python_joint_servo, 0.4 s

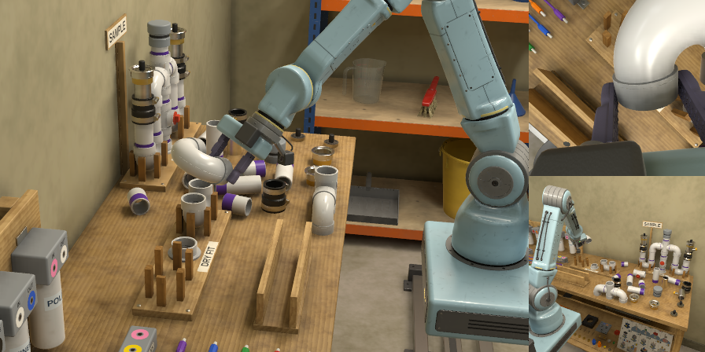R joints 14 20 34 119 31 10 -78, 555 179 233, 51 41 -76, 79 -57 22, 50. Torso joints 445. Base. Camera 320 1596 903, 11 -90 -42, -99 -14 3
arm.servo_j([0.247, 0.347, 0.601, 2.069, 0.546, 0.168, -1.360])
arm.gripper.move(0.050)
torso.move(0.445)
base.move(0.000, 0.000, 0.000)

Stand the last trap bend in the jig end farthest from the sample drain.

arm.servo_j([0.325, 0.390, 0.709, 2.074, 0.456, -0.012, -1.495])
arm.gripper.move(0.035)
